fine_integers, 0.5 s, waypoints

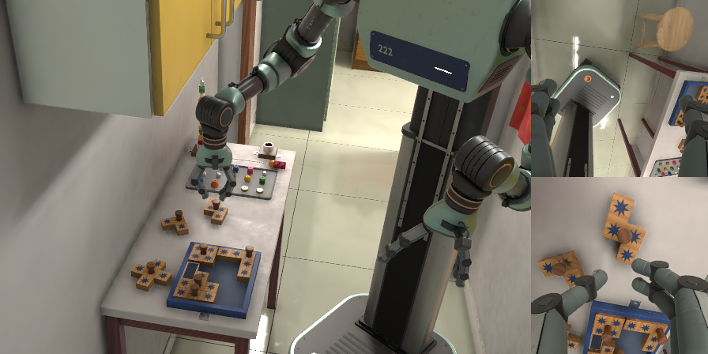R 319 -391 94, 0 0 -100, -78 62 0, 26, tips 0 -22 145, 12 21 147, -12 21 147. L 343 215 258, 15 -17 -97, 64 -73 22, 126, tips 0 75 145, 12 -74 147, -12 -74 147. Base. Camera 1161 544 961, -63 -56 -54, -70 72 6
31921,-39068,9392,-13686,28238,45,2576,0,-2181,14523,1152,2105,14663,-1151,2106,14659,34289,21478,25753,27415,10326,1206,12610,0,7513,14545,1151,-7408,14654,-1152,-7408,14654,0,0,0

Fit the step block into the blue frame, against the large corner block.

29196,-41376,7282,-14620,27787,-50,2542,0,-2103,14514,1152,2139,14658,-1151,2139,14652,34295,21493,25746,27421,10331,1200,12610,0,7516,14544,1151,-7410,14652,-1152,-7410,14652,2,1,2
